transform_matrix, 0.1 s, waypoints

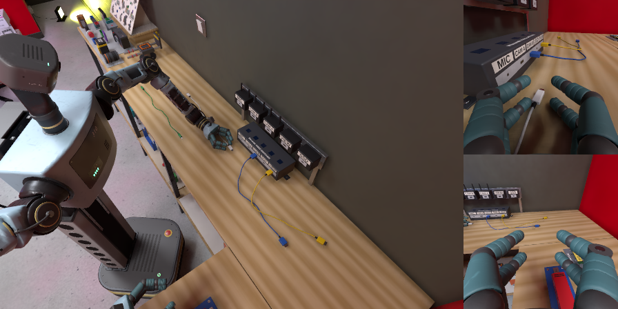R 395 -362 1075, 83 52 -21, 53 -85 0, 44, tips 19 -30 131, 19 30 131, -19 29 131, -19 -30 131. L 497 338 878, 79 -57 -21, -58 -81 0, 27, tips 19 22 131, 19 -21 131, -19 -22 131, -19 22 131. Base. Camera 580 -488 1852, -5 62 -79, 100 7 0
right matrix: 0.177 0.531 0.829 0.395 0.115 -0.847 0.519 -0.362 0.978 0.004 -0.211 1.075; gripper: 0.044; thumb: 0.019 -0.030 0.131; index: 0.019 0.030 0.131; middle: -0.019 0.029 0.131; ring: -0.019 -0.030 0.131
left matrix: 0.167 -0.584 0.795 0.497 -0.121 -0.812 -0.571 0.338 0.979 -0.001 -0.206 0.878; gripper: 0.027; thumb: 0.019 0.022 0.131; index: 0.019 -0.021 0.131; middle: -0.019 -0.022 0.131; ring: -0.019 0.022 0.131
base: 0.000 0.000 0.000

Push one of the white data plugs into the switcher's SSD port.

right matrix: 0.175 0.528 0.831 0.396 0.113 -0.849 0.516 -0.362 0.978 0.003 -0.208 1.075; thumb: 0.019 -0.031 0.131; index: 0.019 0.029 0.131
left matrix: 0.135 -0.746 0.652 0.506 -0.154 -0.666 -0.730 0.340 0.979 -0.001 -0.204 0.877; gripper: 0.026; middle: -0.019 -0.021 0.131; ring: -0.019 0.021 0.131
